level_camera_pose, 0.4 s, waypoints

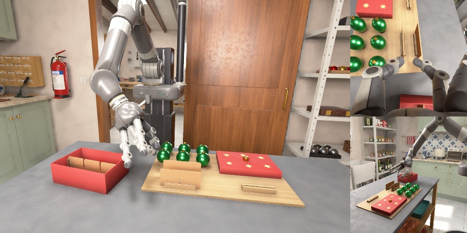R -67 253 575, 63 75 -20, -22 -8 -97, 20, tips 0 -23 176, 30 125 157, 0 21 178, -30 125 157. Camera 370, 1 24 97, 100 -3 0
R483563394563575480478492403020t500500500i500500500m500500500r500500500

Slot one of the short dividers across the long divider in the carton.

R499568394562576482481492402021i500499500r500499500
